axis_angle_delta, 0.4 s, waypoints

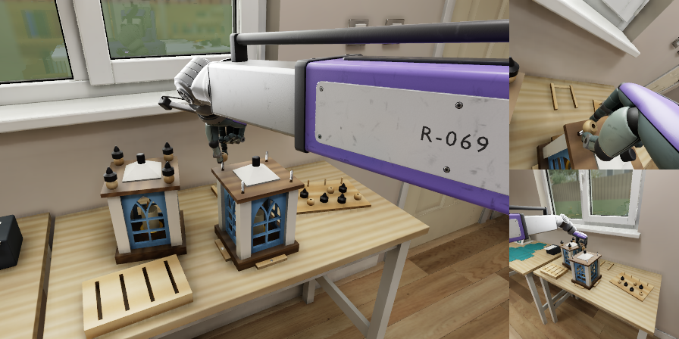R 774 104 235, 4 -3 -100, 74 -67 5, 1, tips 15 32 122, 15 64 123, 7 32 70, -8 29 64, -17 31 57. Base. Camera 88 312 550, 82 -35 -44, -39 -92 1

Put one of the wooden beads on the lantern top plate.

position: 0.0 0.0 -1.8; gripper: 0.0; thumb: 0.1 1.2 -0.4; index: 0.1 -1.0 -0.2; middle: 0.0 0.0 0.0; ring: 0.0 0.0 -0.2; little: 0.1 0.0 0.2
base: 0.0 0.0 0.0
